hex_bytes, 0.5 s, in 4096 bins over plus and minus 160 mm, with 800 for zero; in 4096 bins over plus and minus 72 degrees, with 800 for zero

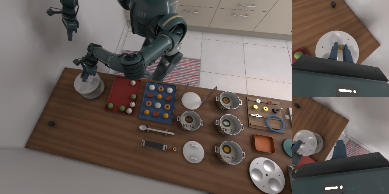R -500 587 635, -43 86 -28, -53 1 85, 0. L -419 677 405, -60 71 -38, -53 0 85, 16. Base. Camera 833, -5 93 37, 100 6 0

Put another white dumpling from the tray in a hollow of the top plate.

800800800800800800FF678A7FD879800800800ABA800800800
